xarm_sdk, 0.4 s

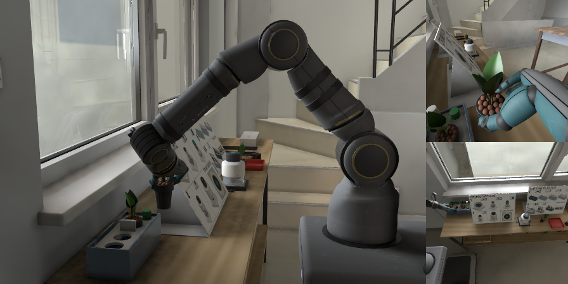R 491 -129 193, 48 -50 -72, -73 -69 -1, 29, tips 12 10 104, 13 66 105, 5 38 53. Base. Camera 216 908 487, 15 -97 -18, -99 -15 0
arm.set_servo_cartesian([491.3, -129.5, 192.9, -179.6, -43.9, -47.0])
arm.set_gripper_position(305)
arm.move_thumb(12.4, 10.1, 104.2)
arm.move_index(12.6, 65.8, 105.2)
arm.move_middle(5.3, 37.6, 52.7)
base.move(0.0, 0.0, 0.0)

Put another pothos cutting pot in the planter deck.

arm.set_servo_cartesian([579.7, -92.9, 158.2, -179.6, -44.0, -47.3])
arm.set_gripper_position(142)
arm.move_thumb(12.5, 20.1, 103.4)
arm.move_index(13.5, 56.1, 104.1)
arm.move_middle(5.3, 37.7, 52.7)
base.move(0.0, -0.1, 0.0)
